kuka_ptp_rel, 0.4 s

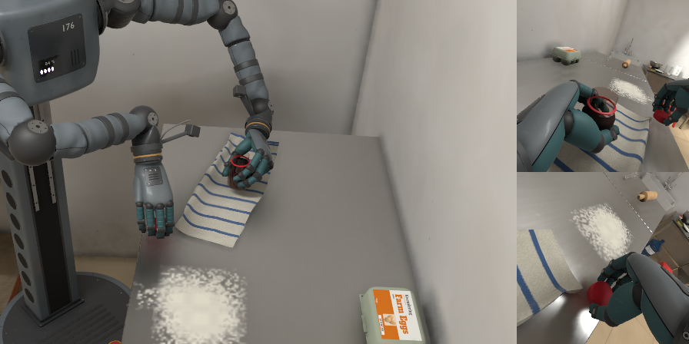R joints 76 5 -104 98 -137 99 -55, 415 28 36, 0 -1 -100, 89 -45 0, 37, tips 15 20 124, 21 72 125, 3 73 125, -13 67 121, -28 69 109. L joints 51 73 -98 81 26 47 95, 416 238 55, 4 -87 -49, -96 10 -27, 25, tips 24 -26 123, 22 -65 123, 3 -67 124, -11 -44 55, -22 -42 50. Torso joints 793. Camera 1247 -625 1010, -52 59 -61, 71 70 8

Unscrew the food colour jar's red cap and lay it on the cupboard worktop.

R: PTP_REL {A1 3.52, A2 7.50, A3 -3.80, A4 2.75, A5 -4.54, A6 -16.28, A7 -15.41}
R: GRIP(21.3)
R: SET_thumb({thumb_x -0.4, thumb_y 0.2, thumb_z -0.4})
R: SET_index({index_x 0.6, index_y -3.6, index_z -1.0})
R: SET_middle({middle_x 0.6, middle_y -3.0, middle_z -0.1})
R: SET_ring({ring_x 0.0, ring_y -1.1, ring_z 0.0})
L: PTP_REL {A1 -0.03, A2 -0.01, A3 -0.01, A4 -0.11, A5 0.00, A6 0.13, A7 0.02}
L: GRIP(9.9)
